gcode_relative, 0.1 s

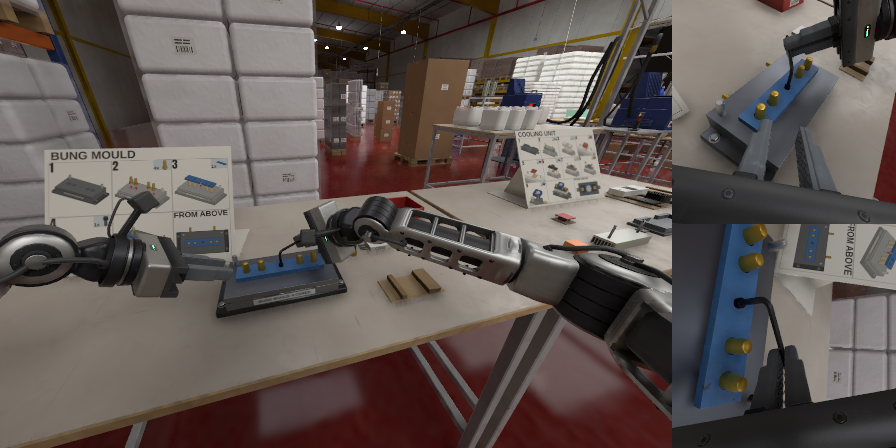R 605 28 943, 60 63 -50, 34 36 87, 4. L 497 164 955, 51 -68 -53, -80 -60 -1, 25. Base. Head -5 27. Camera 131 -8 1220, 89 -8 -45, -9 -100 0

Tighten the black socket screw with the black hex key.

T1 G91 G1 X-1.0 Y-1.0 Z1.0 A0.1 B0.4 C-1.5 S0.0
